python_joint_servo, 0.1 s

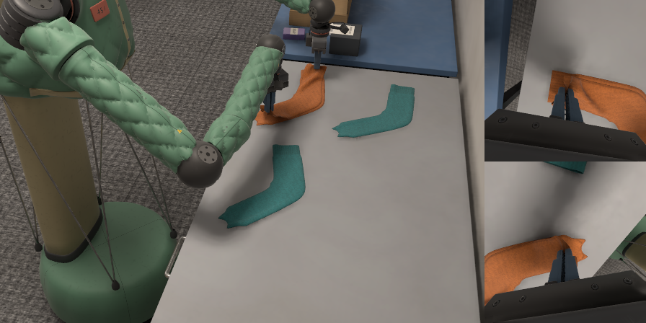R joints 57 13 -80 106 59 -100 132, 583 167 832, 0 0 -100, -70 -71 0, 3. L joints 35 65 -46 107 68 -89 44, 678 475 831, -1 0 -100, 18 -98 0, 4. Torso joints 715. Base. Camera 961 -1402 1919, -22 74 -63, 96 28 -1
right.servo_j([0.992, 0.229, -1.395, 1.857, 1.025, -1.742, 2.309])
right.gripper.move(0.003)
left.servo_j([0.612, 1.132, -0.800, 1.869, 1.186, -1.547, 0.770])
left.gripper.move(0.004)
torso.move(0.715)
base.move(0.000, 0.000, 0.000)

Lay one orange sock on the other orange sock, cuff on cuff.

right.servo_j([0.975, 0.229, -1.427, 1.846, 1.000, -1.713, 2.308])
right.gripper.move(0.001)
left.servo_j([0.578, 1.135, -0.810, 1.865, 1.166, -1.506, 0.770])
left.gripper.move(0.006)
torso.move(0.716)
